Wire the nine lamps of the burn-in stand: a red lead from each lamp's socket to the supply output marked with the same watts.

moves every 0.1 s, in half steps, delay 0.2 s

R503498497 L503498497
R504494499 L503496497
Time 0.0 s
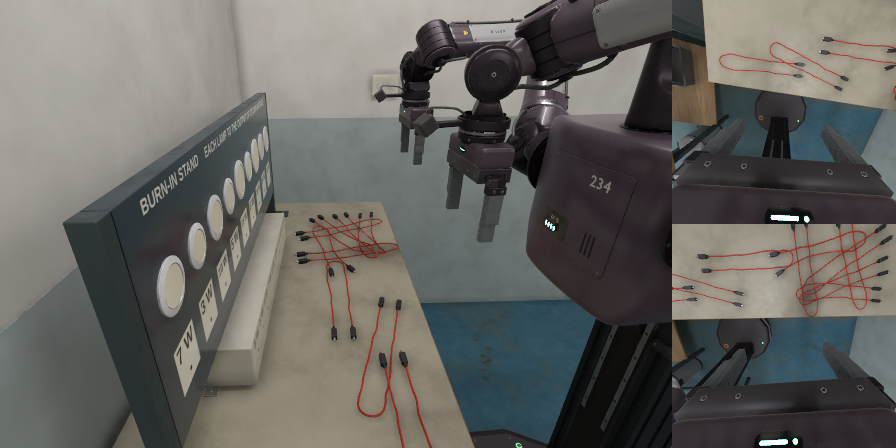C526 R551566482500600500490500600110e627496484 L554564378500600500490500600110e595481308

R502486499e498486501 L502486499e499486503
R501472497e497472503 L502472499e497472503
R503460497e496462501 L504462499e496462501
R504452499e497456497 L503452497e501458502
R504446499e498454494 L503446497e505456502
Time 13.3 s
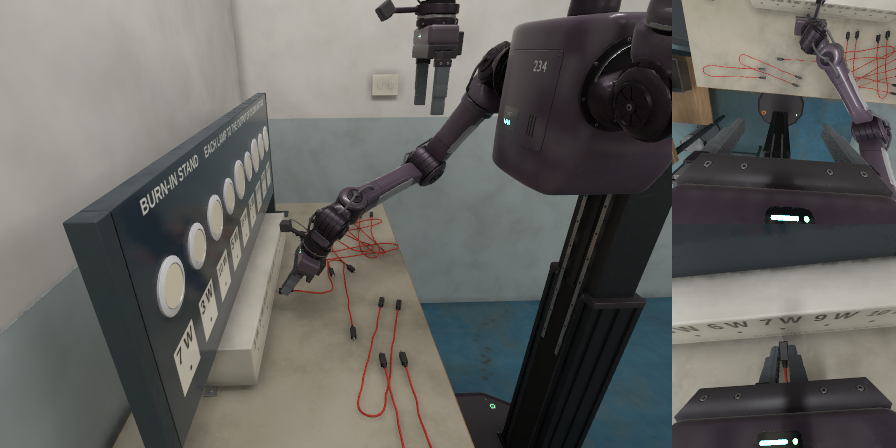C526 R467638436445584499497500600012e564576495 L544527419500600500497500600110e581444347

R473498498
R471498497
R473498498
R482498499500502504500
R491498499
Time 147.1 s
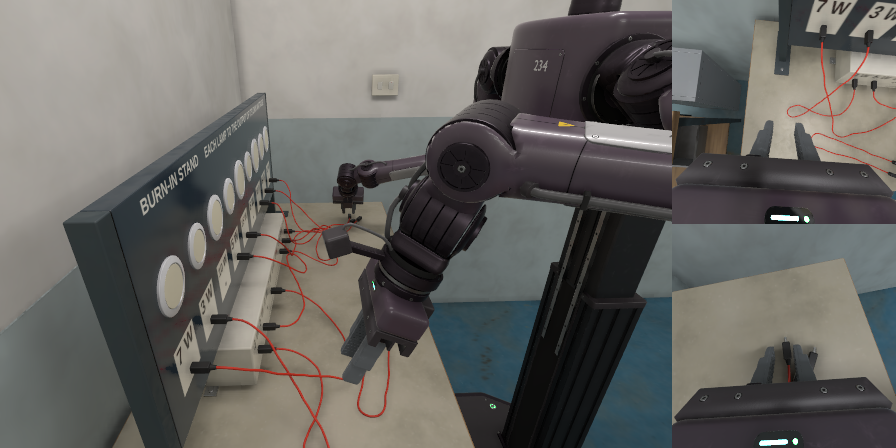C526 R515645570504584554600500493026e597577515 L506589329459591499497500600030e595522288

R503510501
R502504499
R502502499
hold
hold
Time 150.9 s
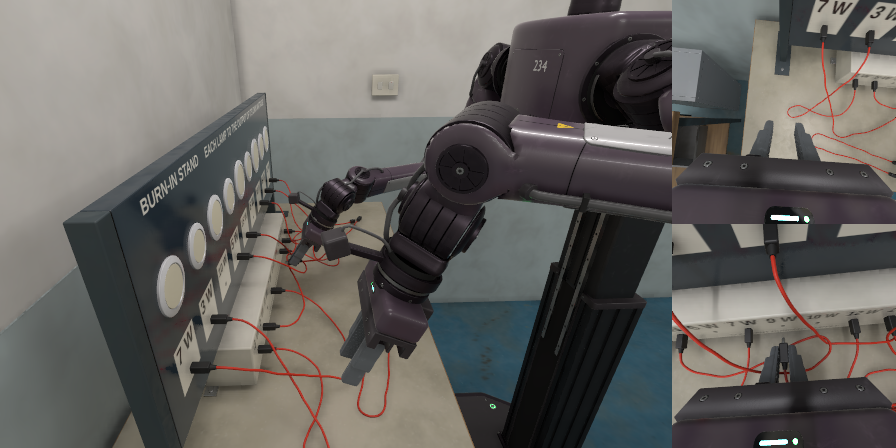C526 R473632452446584498497500600012e579580501 L505589329459591499497500600030e595522288

R501514502
R501506502
hold
hold
R503498503
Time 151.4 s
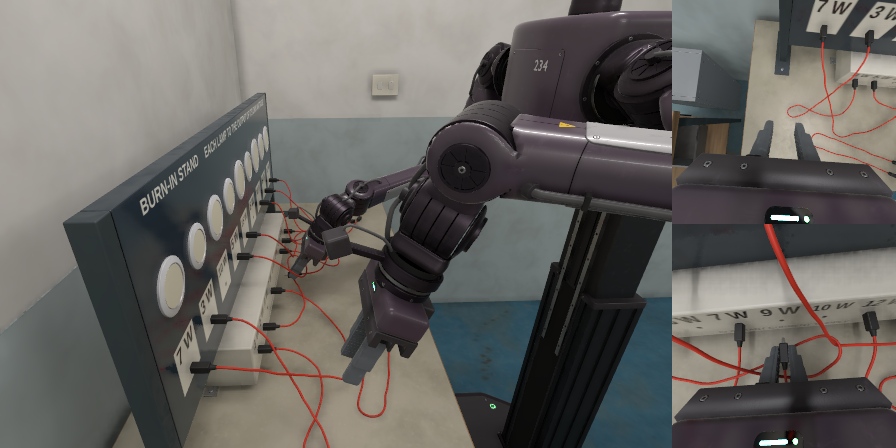C526 R472638452446584498497500600012e578580501 L506589329459591499497500600030e595522288

hold
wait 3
R490500502500500504500
R477500501499500509500e481490506
R473498503499500509500
R475498502
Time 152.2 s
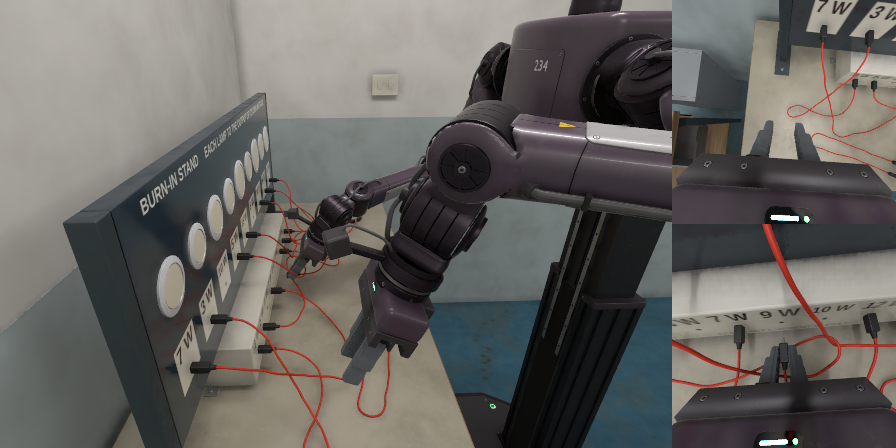C526 R470638452443582498497500600012e577579502 L506589329459591499497500600030e595522288

R477498501
R478498500
R478498500
R475496502
R477496503
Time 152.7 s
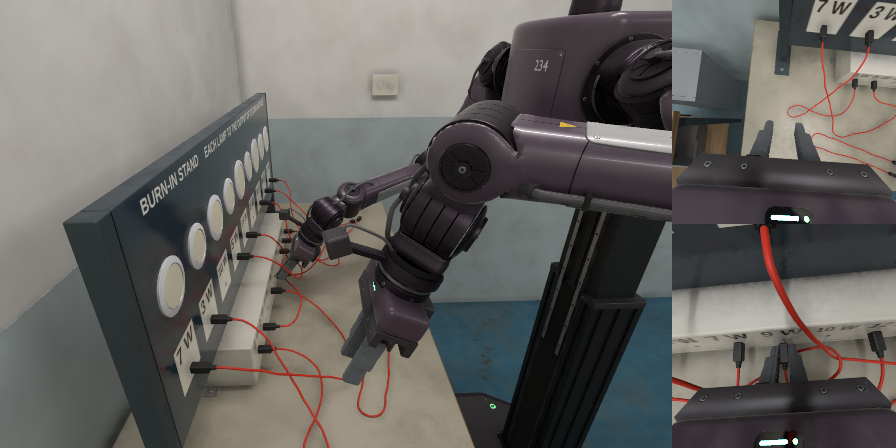C526 R464638452443582498497500600012e572578499 L506589329459591499497500600030e595522288

R482496503
R497496503
R506496504
R508496503
hold
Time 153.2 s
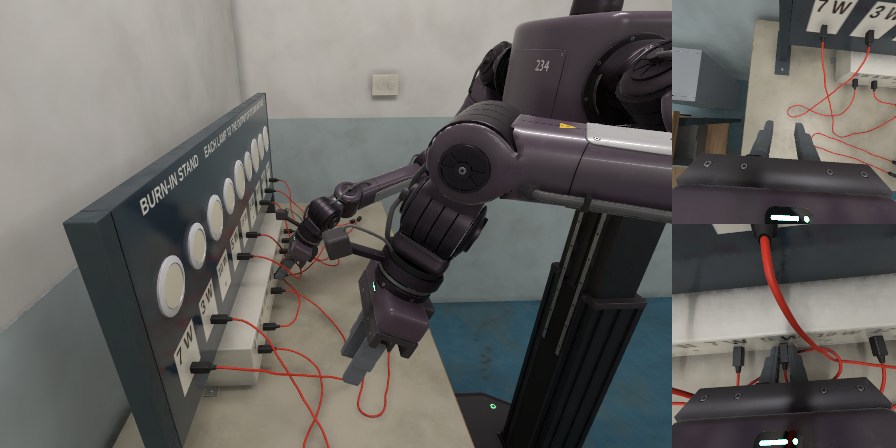C526 R463638452442581498497500600012e572578499 L505589329459591499497500600030e595522288

hold
hold
R503498501
hold
hold
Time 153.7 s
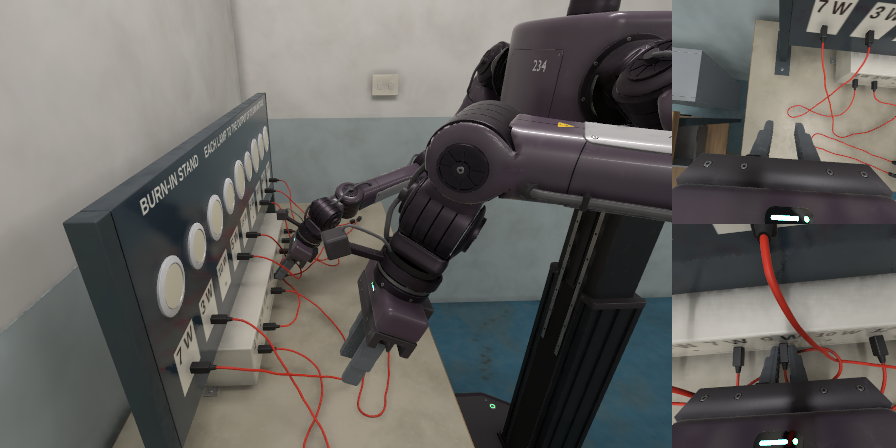C526 R463638452442581498497500600012e572578499 L505589329459591499497500600030e595522288

hold
R503498501
hold
hold
hold
R503498501500500500514
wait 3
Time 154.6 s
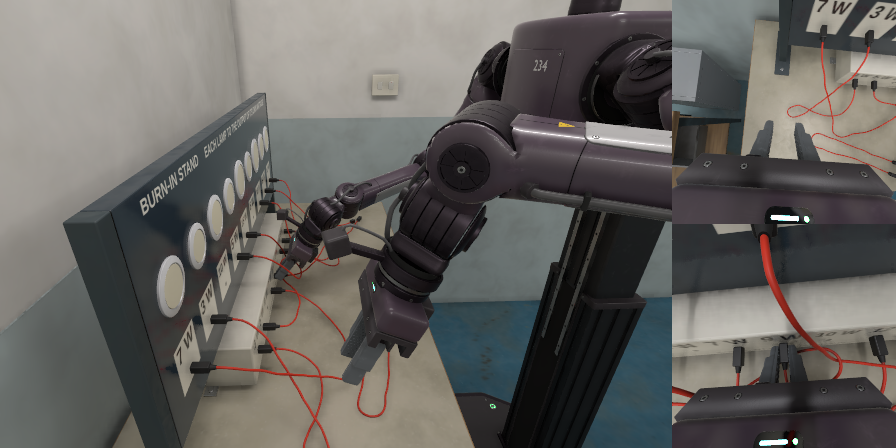C526 R463638452442581498497500600012e572578499 L506589329459591499497500600030e595522288

hold
R509486505
R519462505
R537438511500502500500
R555420516499506498500
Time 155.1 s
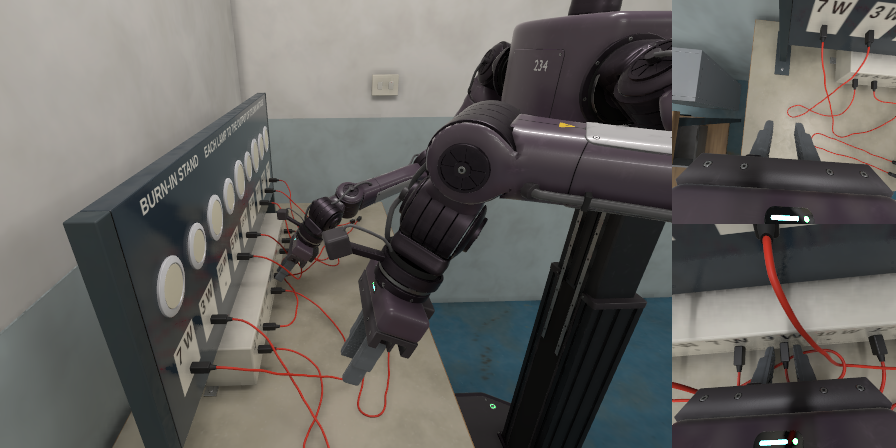C526 R464636452442581498497500600026e574578500 L505589329459591499497500600030e595522288

R570418532499514498500
R578430547501522497500
R581452564500530496500
R580470577500536496500
R576488587498542496500
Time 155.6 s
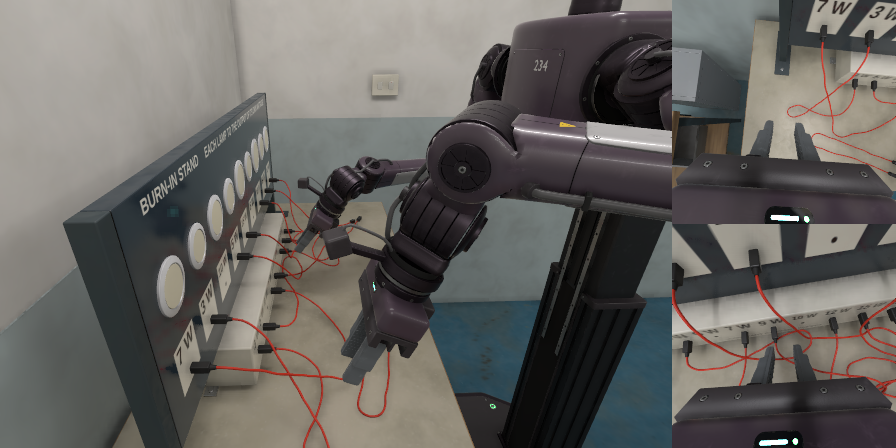C526 R484616462444582507513500599026e590580506 L506589329459591499497500600030e595522288

R570502594498546496500
R560510596501546497500
R549516590501544497500
R536518576499536498500
R525516559500528500500
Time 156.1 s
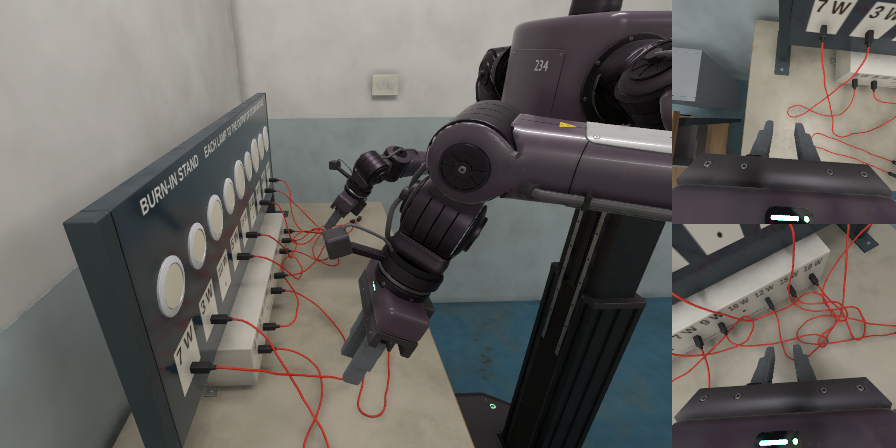C526 R500615484452584526548500588026e605576516 L506589329459591499497500600030e595522288

R518510542500520500500
R511506526500512500500
R505504511
hold
R503498501
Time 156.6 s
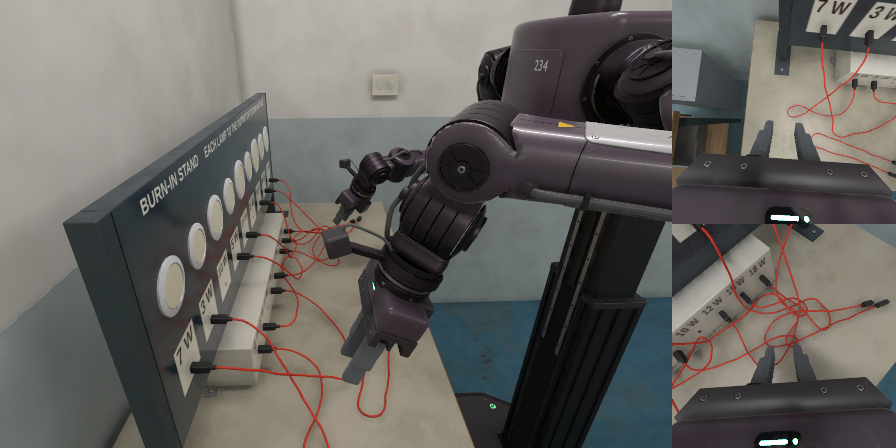C526 R505619496458584535565501576026e609574518 L506589329459591499497500600030e595522288

hold
hold
R503500501
hold
R503502503
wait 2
R502500506500502500500
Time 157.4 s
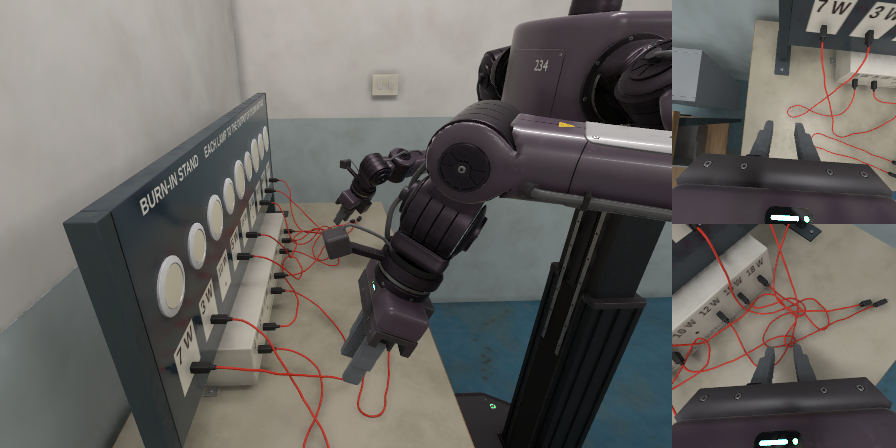C526 R505619497458584535564500576026e609574519 L506589329459591499497500600030e595522288

R506502524500504500500
R511506547500510500500
R517510577500528500500
R519514598500546500500
R521514602500556500500
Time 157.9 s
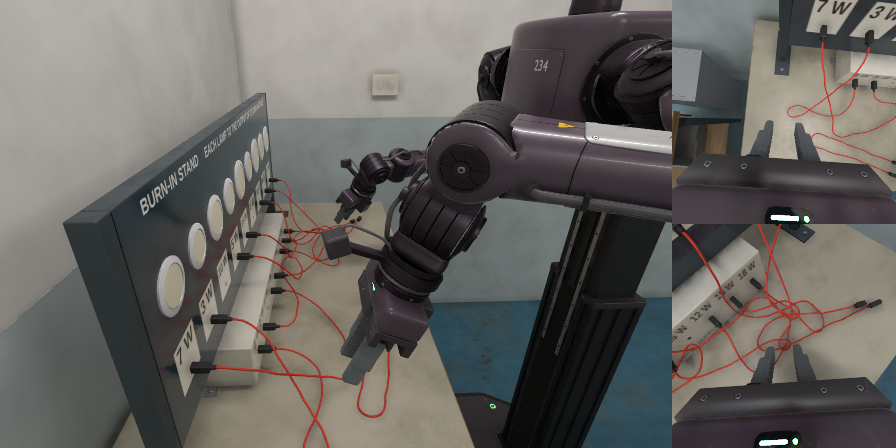C526 R506620504461584537569500572026e612574518 L506589329459591499497500600030e595522288

R520514594502562499500
R519514585502564499500
R517514582501566502500
R516516580501566502500
R515518578500564500500
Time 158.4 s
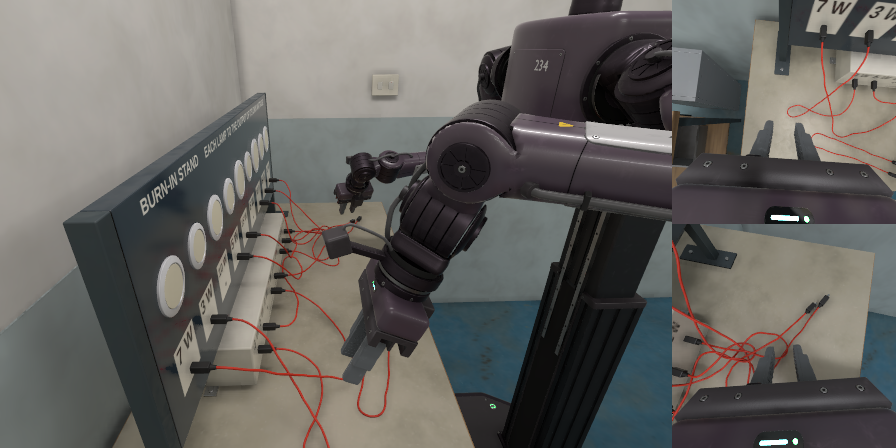C526 R512625532490584554598500517026e607575517 L505589329459591499497500600030e595522288

R517522577500564500500
R517530575500562500500
R514536564500548500500
R510538546500534500500
R508536525502520499500
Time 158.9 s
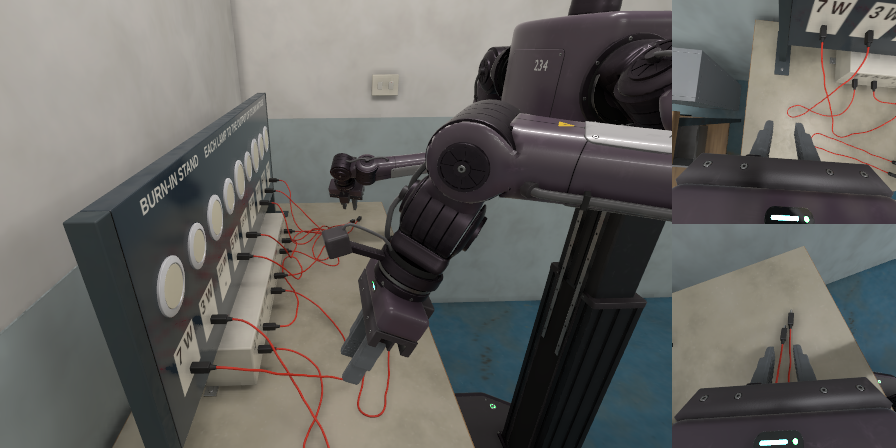C526 R515632551520584551593500464026e593577514 L506589329459591499497500600030e595522288

R505528511503508501500
R502518504501502502500
R503510501
R503506501
hold
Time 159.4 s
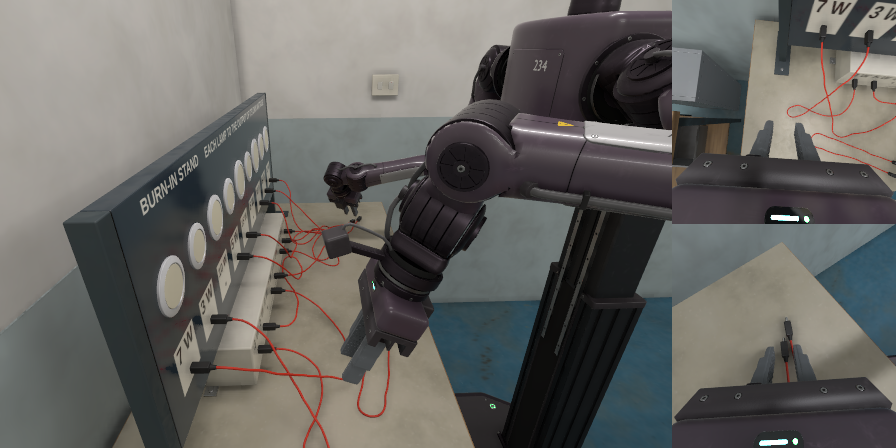C526 R516640556526584548587500452026e589577513 L506589329459591499497500600030e595522288

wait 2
R502498499
hold
R502496499
hold
R502498499
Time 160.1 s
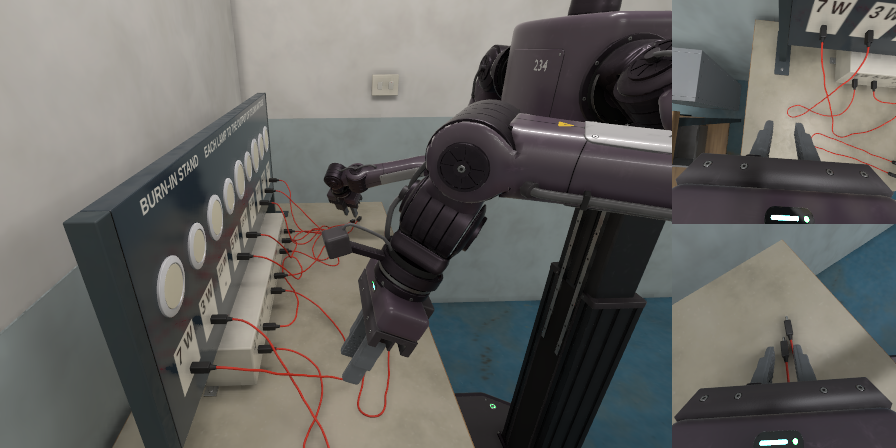C526 R516640556526584548588500452026e589577512 L506589329459591499497500600030e595522288

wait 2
R502506504494498502500
R503514507489496505500
R506524508489494505500
R504528509490494506500
R502524506
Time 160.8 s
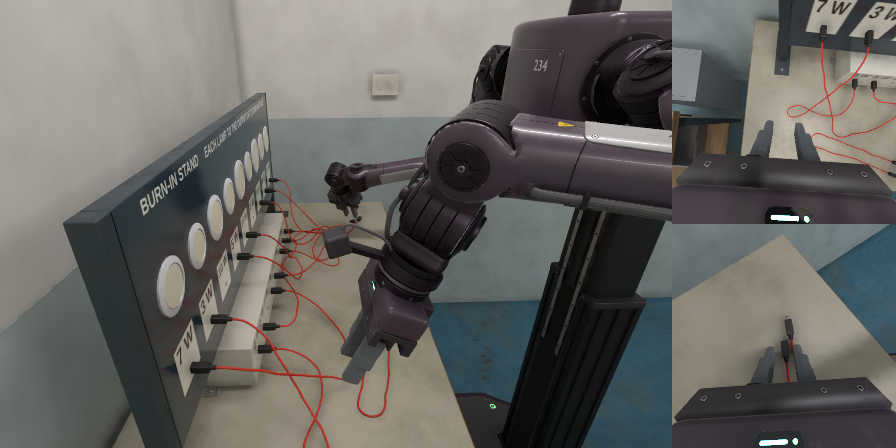C526 R517643557523587543589499454026e590579510 L506589329459591499497500600030e595522288

R503518503496498502500
R501510502
R501504502
hold
hold
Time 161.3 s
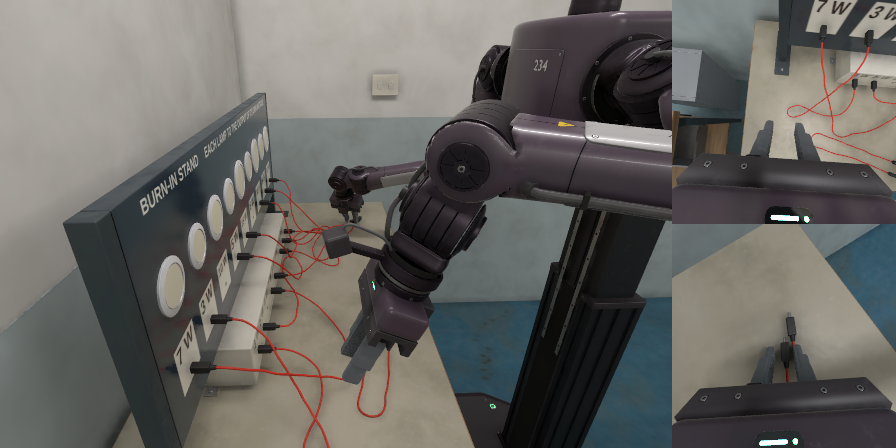C526 R517648558520589541590499456026e589580508 L506589329459591499497500600030e595522288

R502498499501500502474
hold
hold
R503500501
hold
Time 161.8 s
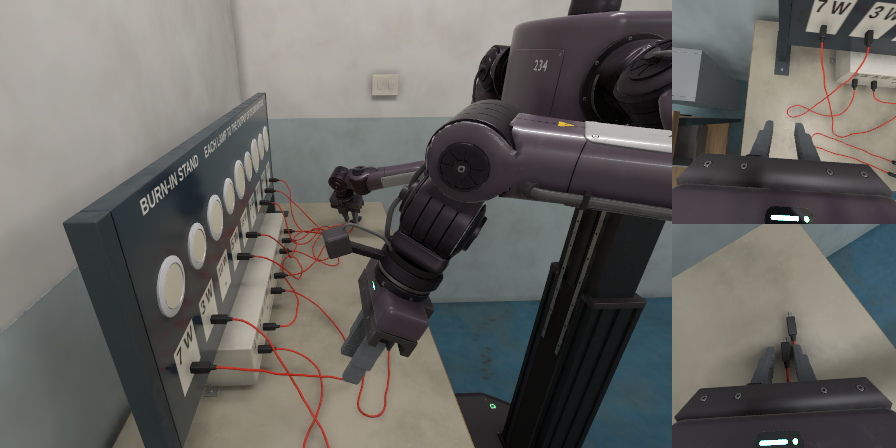C526 R517648558520589541590500456018e590580508 L506589329459591499497500600030e595522288

hold
R502496499
R501482497499498498500
R497466493500494500500
R481448469504476498500
R466436440506456498500
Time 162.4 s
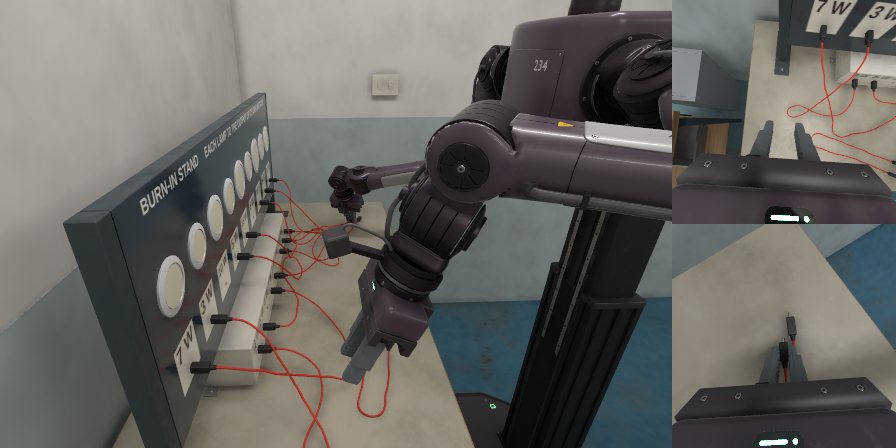C526 R516644557519589541591500458012e591580508 L505589329459591499497500600030e595522288

R453436420506442500500
R445442410506434500500
R442450407506430500500
R439454406504428500500
R439458406503428501500
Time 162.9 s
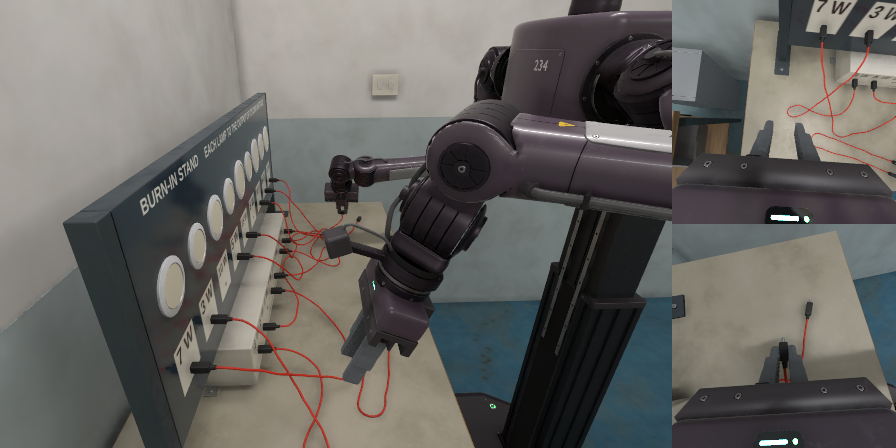C526 R504629538497586551600500505012e597578512 L506589329459591499497500600030e595522288

R439458406503430503500
R436460405504430505500e485502495
R436462405504428505500e478504490
R435464406502428506500
R432466405500430506500
